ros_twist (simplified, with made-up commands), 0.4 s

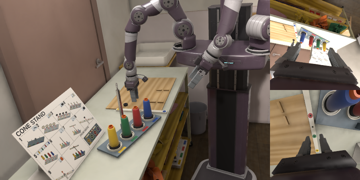R 201 -461 99, 0 1 -100, 97 25 0, 32. L 281 -63 295, 19 -57 -80, 95 31 1, 94. Base. Camera 1331 353 795, -74 -53 -42, -52 84 -13

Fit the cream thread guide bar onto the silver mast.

right_twist: {linear: {x: -0.013, y: -0.006, z: -0.106}, angular: {x: -0.01, y: 0.00, z: -0.03}}
right_gripper: {position: 0.032}
left_twist: {linear: {x: 0.000, y: 0.000, z: 0.000}, angular: {x: 0.00, y: 0.00, z: 0.00}}
left_gripper: {position: 0.094}
cmd_vel: {linear: {x: 0.000, y: 0.000}, angular: {z: 0.000}}
